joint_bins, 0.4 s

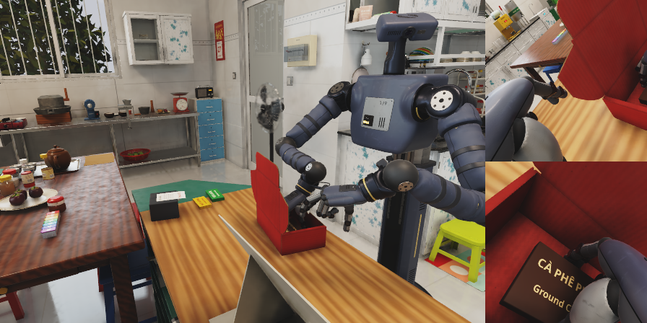R joints 48 17 -82 98 13 -89 88, 497 -7 759, 0 0 -100, 98 -17 0, 93, tips 15 -7 124, 24 101 125, 6 101 125, -10 40 66, -21 39 59. L joints 20 37 -7 105 72 -69 -24, 544 219 911, 14 -30 -94, -70 65 -31, 96, tips 15 12 123, 24 -106 124, 6 -107 125, -10 -40 66, -21 -39 60. Torso joints 678. Base. Camera 1054 769 1299, -42 -86 -29, -89 45 -3

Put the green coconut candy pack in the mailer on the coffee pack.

145 132 142 158 148 96 121 245 128 128 128 128 128 128 128 128 128 128 128 128 128 128 128 128 128 128 128 128 128 128 255 128 128 128 128 128 128 128 128 128 128 128 128 128 128 128 129 128 128 128
